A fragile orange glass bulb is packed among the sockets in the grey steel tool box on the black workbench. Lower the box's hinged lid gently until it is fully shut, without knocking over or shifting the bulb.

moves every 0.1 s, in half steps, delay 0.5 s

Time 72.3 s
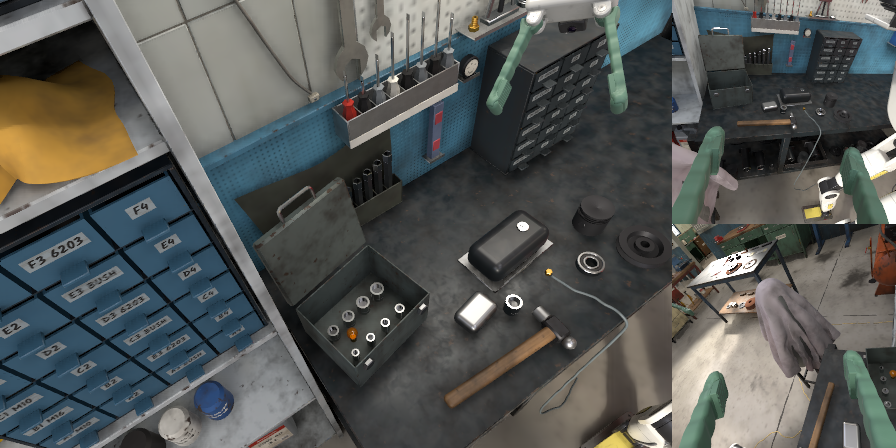C553 R554597359474551418415528545124e644584447 L608619218475547584596502528124e698602137

hold
R485508503503502501500
R463520505507502503500
R436532508512504507500
R412542512515508509481
R400548515518508510500
R399548518519510511470e431486490
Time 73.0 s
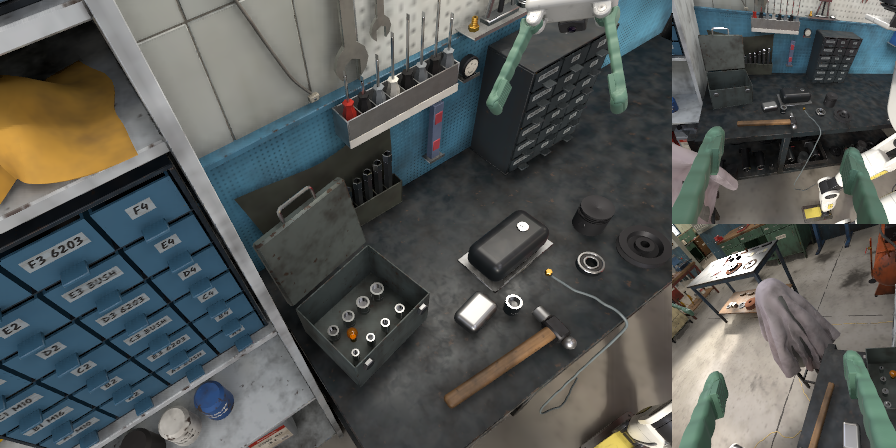C553 R553598359473551418415528545124e643583447 L608619218475547584596502528124e698602137

R398548519519510511500e430494488
R398546519519510511471
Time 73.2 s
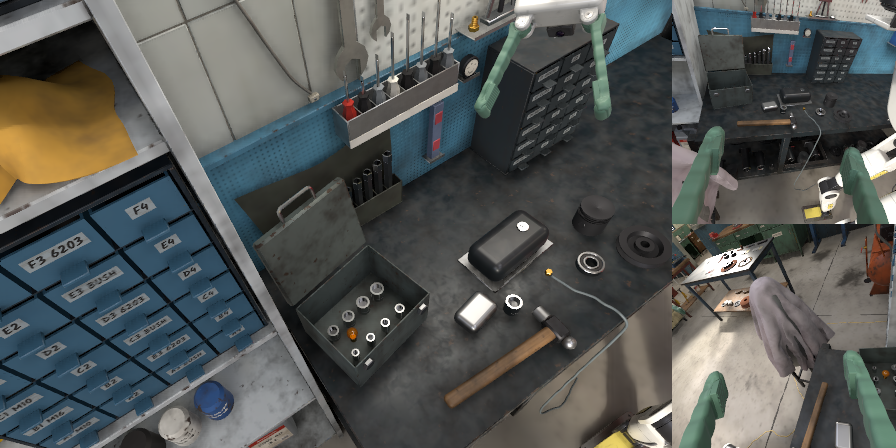C553 R547601360471554421415524547124e639581447 L608619218475547584596502528124e698602137

R399546521520512513500
R397546522519512514470
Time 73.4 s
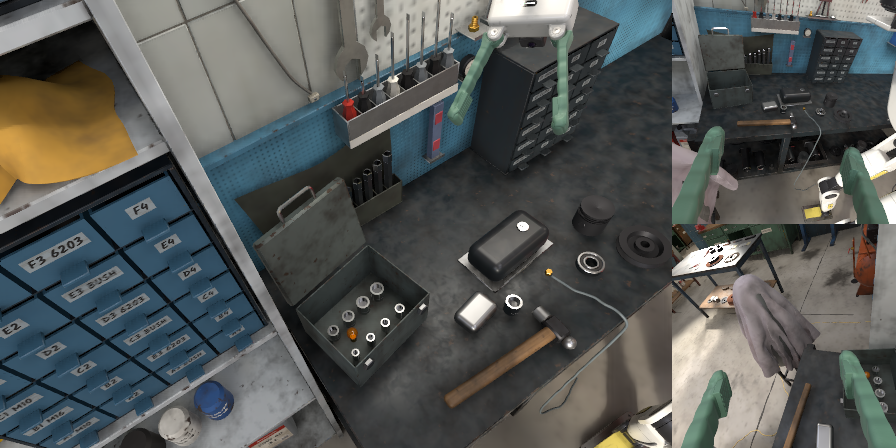C553 R539605361468557424416520550110e635580447 L608619218475547584596502528124e698602137

R397546522518512512500
R398546523518512512471
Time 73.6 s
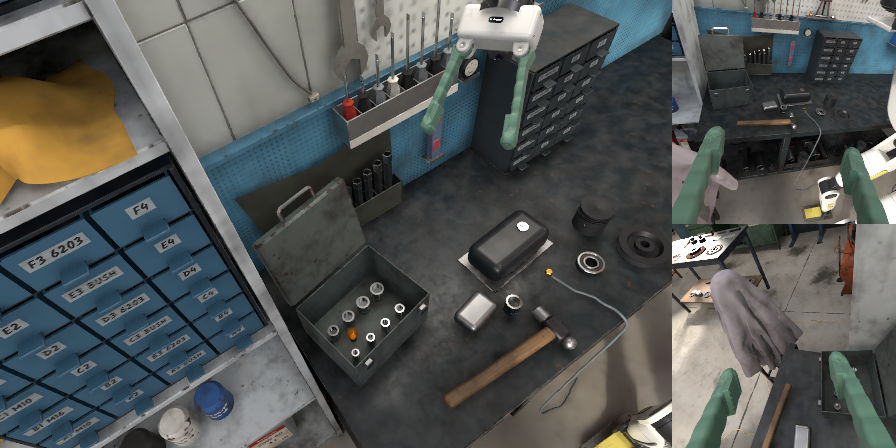C553 R528610363464561429417513554090e627578446 L608619218475547584596502528124e698602137

R400548522519512514500
R400548522519512514500
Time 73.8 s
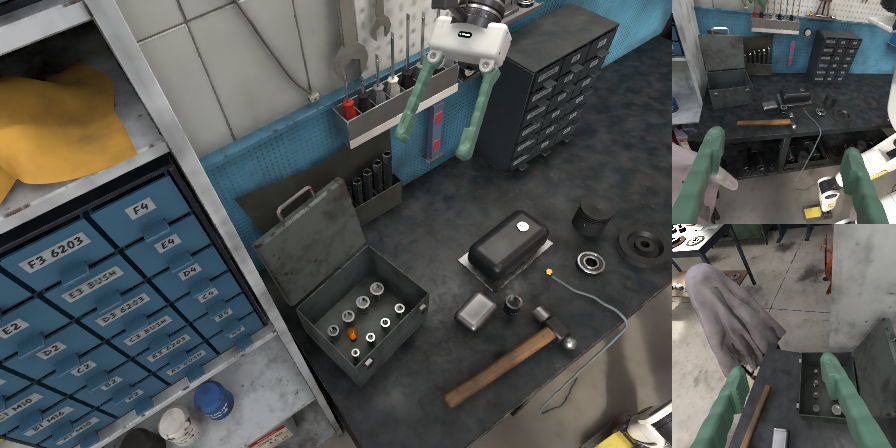C553 R517615365459564434418506557073e619577444 L608619218475547584596502528124e698602137

R401550524519512514500
R403552523519512514500
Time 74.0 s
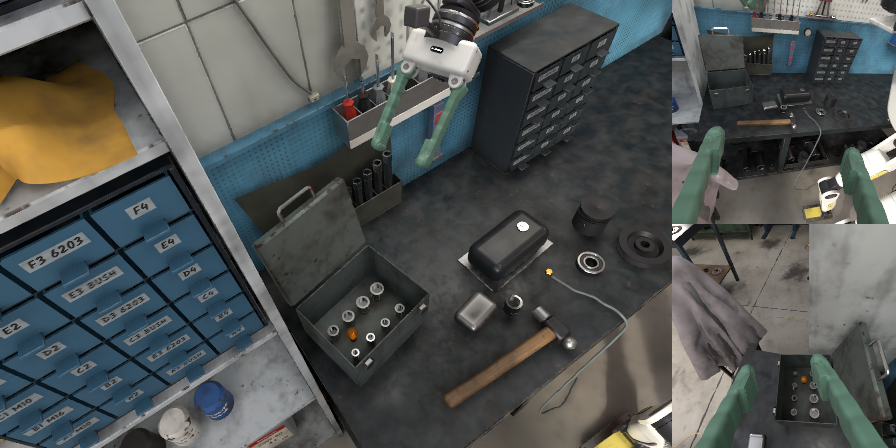C553 R503622368453566442420497560049e609577441 L608619218475547584596502528124e698602137

R409556521519512514500
R417558519516512513500
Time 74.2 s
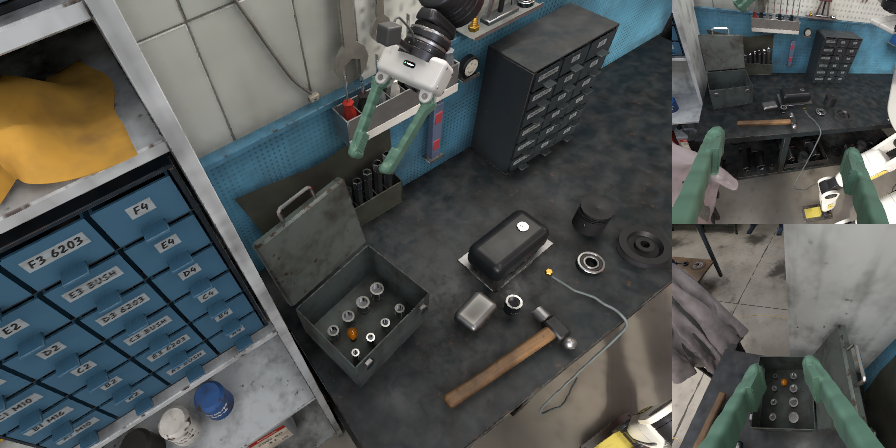C553 R492627370448568448423489563030e602577438 L608619218475547584596502528124e698602137

R436552515512510511500
R454542511511508510500
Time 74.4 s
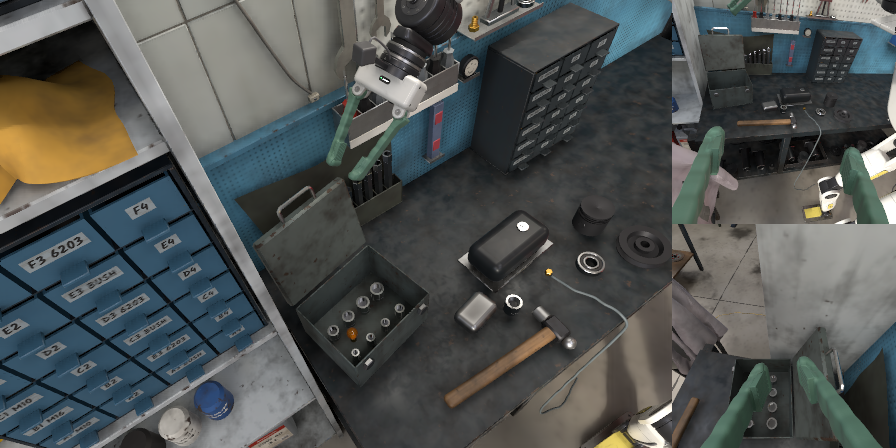C553 R481633373443569454426482565030e595579434 L608619218475547584596502528124e698602137

R473526506507506507500
hold
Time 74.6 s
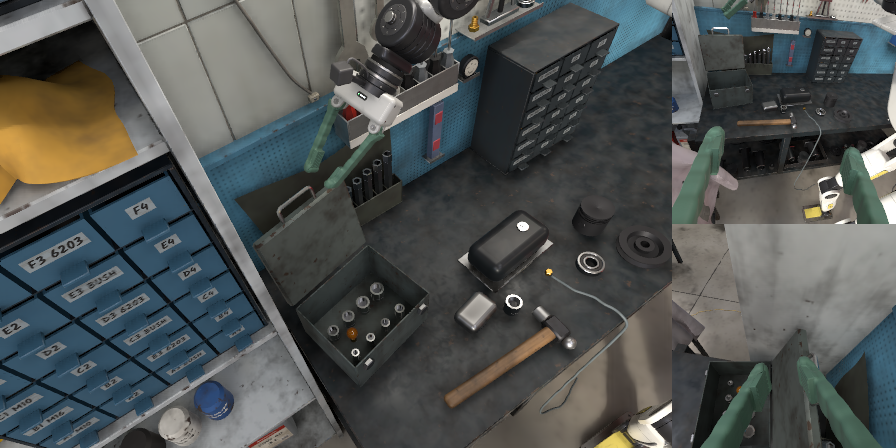C553 R471639375439569461429474566030e589581431 L608619218475547584596502528124e698602137

hold
hold
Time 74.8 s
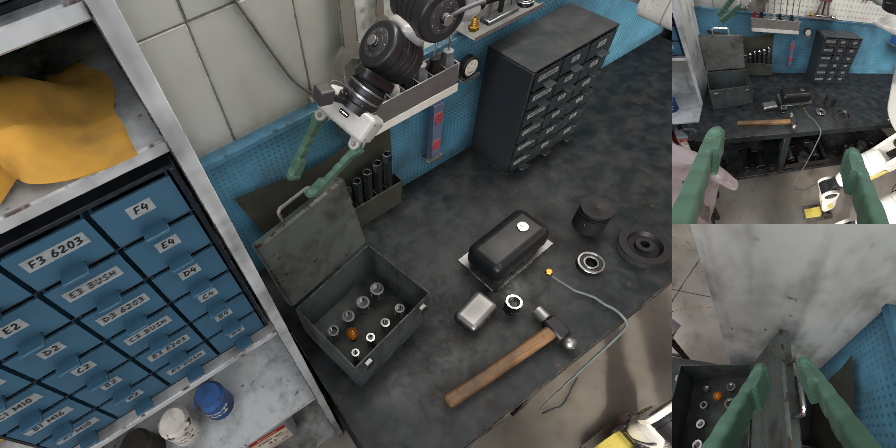C553 R465644376436568465432470567030e587582429 L608619218475547584596502528124e698602137

R498504501500502500489
R494520506
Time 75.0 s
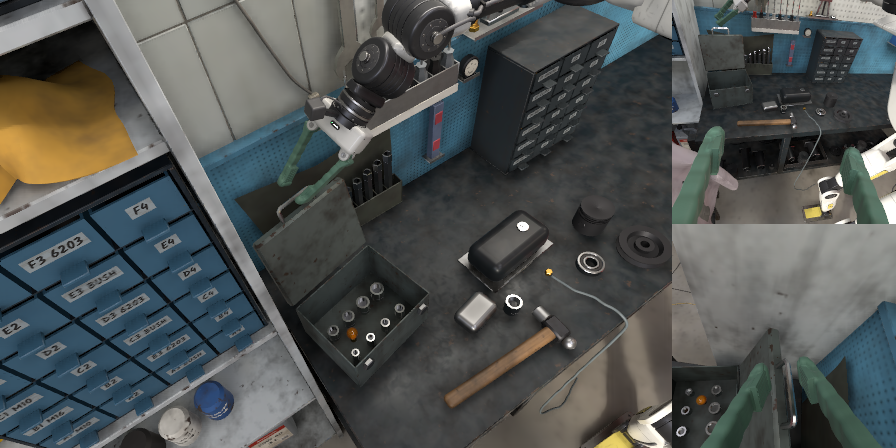C553 R460649377433568470435465567030e583585426 L608619218475547584596502528124e698602137

R491536508
R488540510
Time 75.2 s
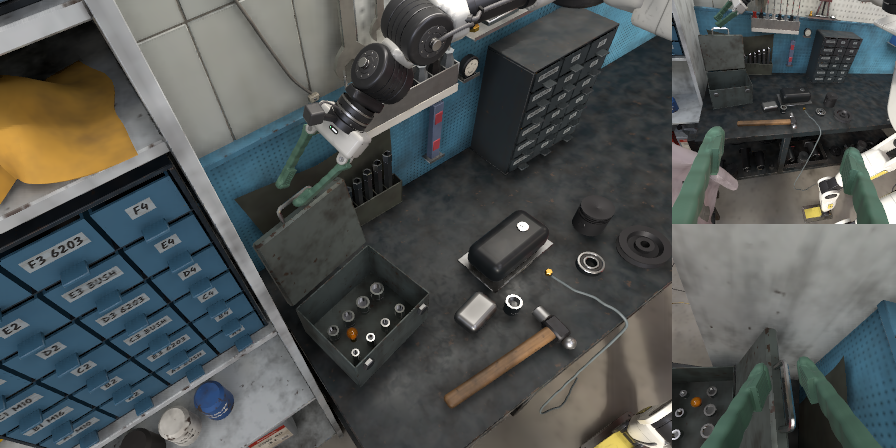C553 R460648377432567470435464567030e583585426 L608619218475547584596502528124e698602137

R490536511
R494528509
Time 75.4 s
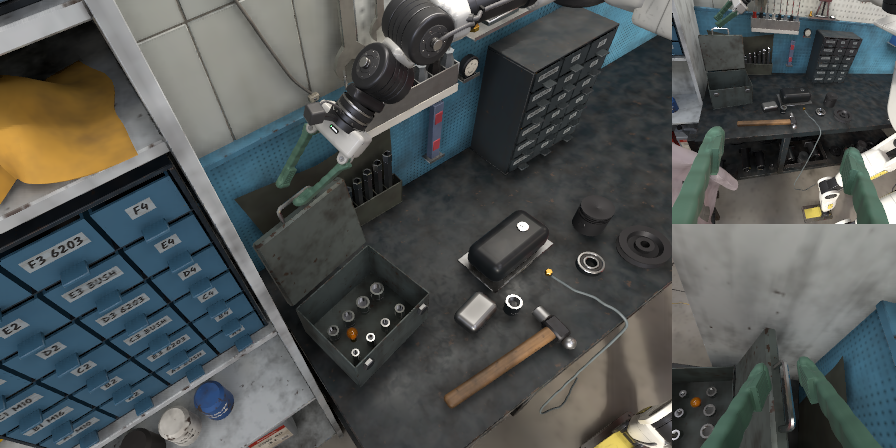C553 R460649378432567471436464568030e583585426 L608619218475547584596502528124e698602137

R495516503
R497508502
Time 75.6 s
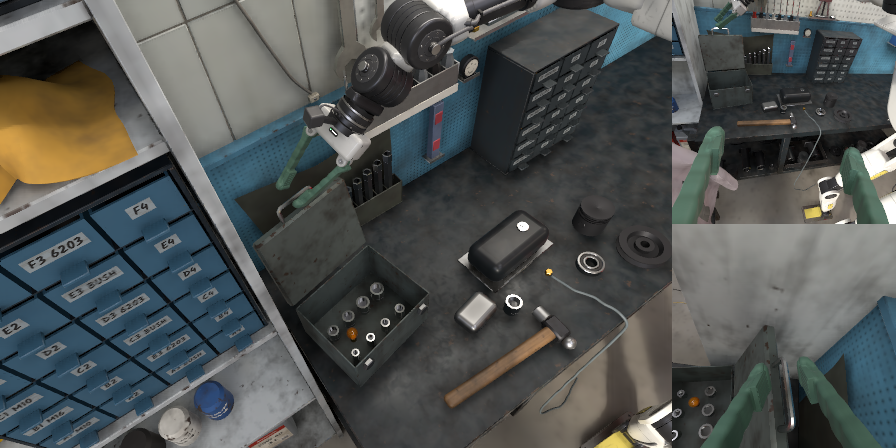C553 R459652378432567471436465568022e582586425 L608619218475547584596502528124e698602137

hold
hold
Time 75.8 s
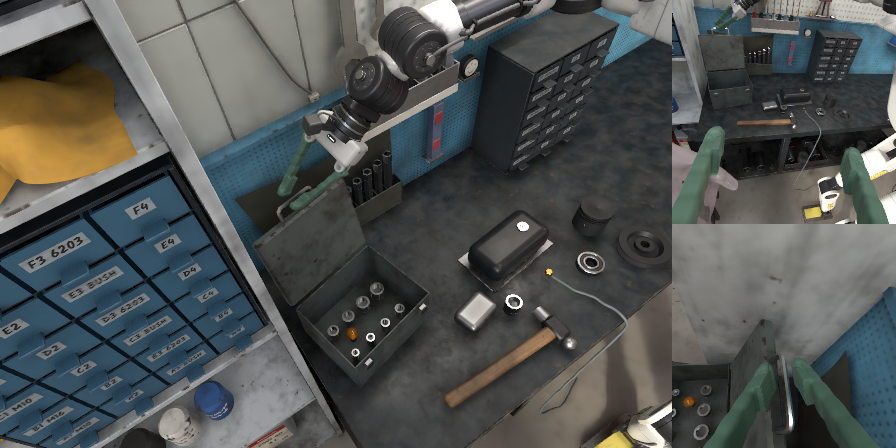C553 R458656379432567471436465568019e581586425 L608619218475547584596502528124e698602137

R501500502500500500490
hold
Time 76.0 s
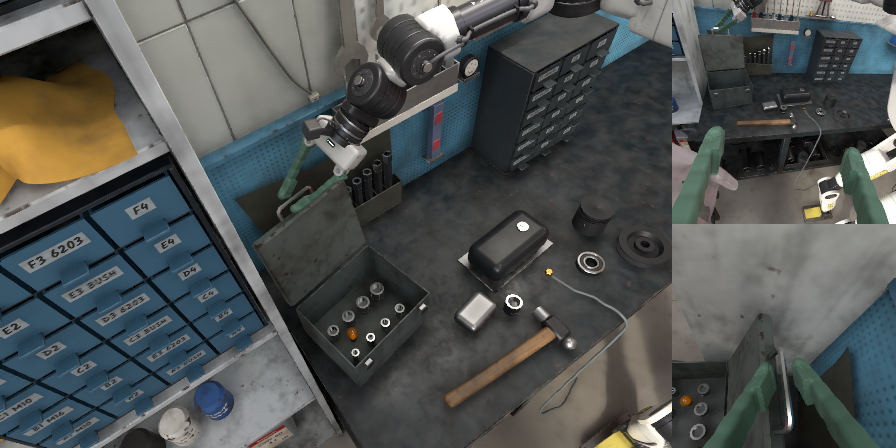C553 R457659380432567471436465568019e580587424 L608619218475547584596502528124e698602137

hold
hold
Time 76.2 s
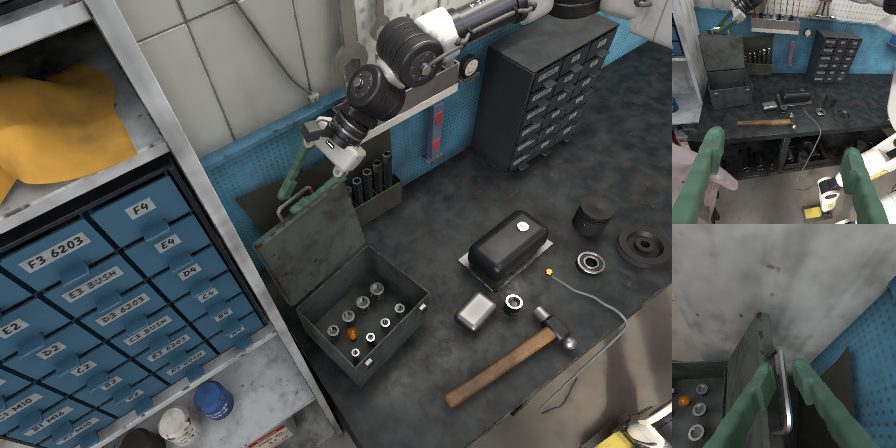C553 R457659380432567471436464568019e580587424 L608619218475547584596502528124e698602137

R498498501
hold
hold
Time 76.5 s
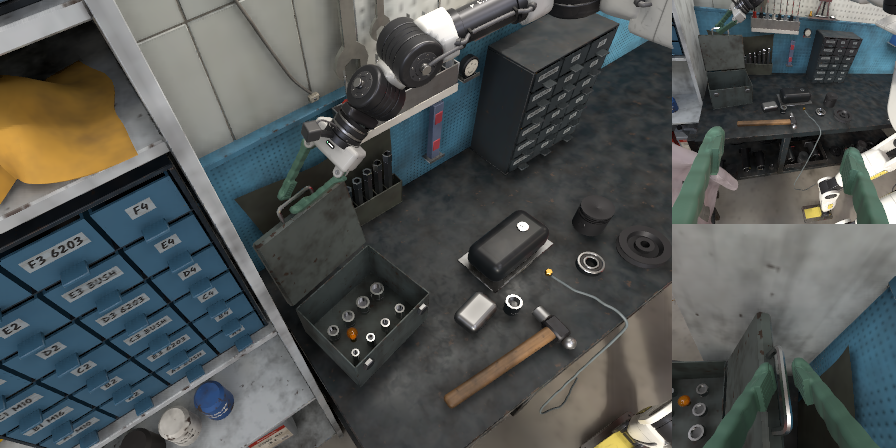C553 R457659380432567471436464568018e580587424 L608619218475547584596502528124e698602137

R507494493501500502500
R515490483502500503500
